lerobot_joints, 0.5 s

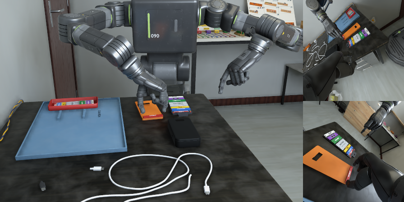R joints 97 21 -95 67 123 -65 -67, 563 -24 785, 1 0 -100, -23 97 0, 34, tips 15 13 124, 15 80 125, 6 43 74, -10 40 66, -21 39 60. L joints 65 62 -47 107 95 -80 -35, 464 265 822, -3 11 -99, -29 95 11, 0, tips 33 -77 94, 28 -109 121, 6 -41 64, -10 -37 59, -22 -37 55. Torso joints 170. Base. Camera 1502 31 1161, -94 -6 -35, -6 100 -1
{"right_j1.pos": 97.1, "right_j2.pos": 21.4, "right_j3.pos": -95.0, "right_j4.pos": 66.9, "right_j5.pos": 123.2, "right_j6.pos": -64.9, "right_j7.pos": -67.3, "right_grip.pos": 36, "right_thumb_x.pos": 15.3, "right_thumb_y.pos": 12.8, "right_thumb_z.pos": 124.3, "right_index_x.pos": 14.7, "right_index_y.pos": 80.4, "right_index_z.pos": 125.1, "right_middle_x.pos": 6.5, "right_middle_y.pos": 43.4, "right_middle_z.pos": 74.3, "right_ring_x.pos": -9.8, "right_ring_y.pos": 40.0, "right_ring_z.pos": 66.0, "right_little_x.pos": -21.3, "right_little_y.pos": 39.2, "right_little_z.pos": 59.8, "left_j1.pos": 65.2, "left_j2.pos": 62.4, "left_j3.pos": -46.5, "left_j4.pos": 107.1, "left_j5.pos": 95.2, "left_j6.pos": -79.8, "left_j7.pos": -35.3, "left_grip.pos": 0, "left_thumb_x.pos": 33.2, "left_thumb_y.pos": -77.4, "left_thumb_z.pos": 94.5, "left_index_x.pos": 28.4, "left_index_y.pos": -109.4, "left_index_z.pos": 121.3, "left_middle_x.pos": 5.6, "left_middle_y.pos": -40.5, "left_middle_z.pos": 64.2, "left_ring_x.pos": -9.8, "left_ring_y.pos": -37.2, "left_ring_z.pos": 58.9, "left_little_x.pos": -22.1, "left_little_y.pos": -37.5, "left_little_z.pos": 54.6, "t1.pos": 169.5, "forward.pos": 0.0, "left.pos": 0.0, "turn_left.pos": 0.0}

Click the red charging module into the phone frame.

{"right_j1.pos": 95.4, "right_j2.pos": 20.1, "right_j3.pos": -94.4, "right_j4.pos": 64.2, "right_j5.pos": 123.1, "right_j6.pos": -66.4, "right_j7.pos": -70.6, "right_grip.pos": 35, "right_thumb_x.pos": 15.3, "right_thumb_y.pos": 12.8, "right_thumb_z.pos": 124.3, "right_index_x.pos": 14.5, "right_index_y.pos": 80.9, "right_index_z.pos": 125.1, "right_middle_x.pos": 6.5, "right_middle_y.pos": 43.1, "right_middle_z.pos": 74.1, "right_ring_x.pos": -9.8, "right_ring_y.pos": 39.9, "right_ring_z.pos": 65.8, "right_little_x.pos": -21.1, "right_little_y.pos": 39.3, "right_little_z.pos": 59.5, "left_j1.pos": 65.2, "left_j2.pos": 62.4, "left_j3.pos": -46.6, "left_j4.pos": 107.0, "left_j5.pos": 95.1, "left_j6.pos": -79.8, "left_j7.pos": -35.3, "left_grip.pos": 0, "left_thumb_x.pos": 33.3, "left_thumb_y.pos": -77.6, "left_thumb_z.pos": 94.4, "left_index_x.pos": 28.3, "left_index_y.pos": -109.5, "left_index_z.pos": 121.3, "left_middle_x.pos": 5.7, "left_middle_y.pos": -40.3, "left_middle_z.pos": 64.7, "left_ring_x.pos": -9.7, "left_ring_y.pos": -37.2, "left_ring_z.pos": 59.5, "left_little_x.pos": -21.6, "left_little_y.pos": -37.5, "left_little_z.pos": 54.6, "t1.pos": 169.4, "forward.pos": 0.0, "left.pos": 0.0, "turn_left.pos": 0.0}
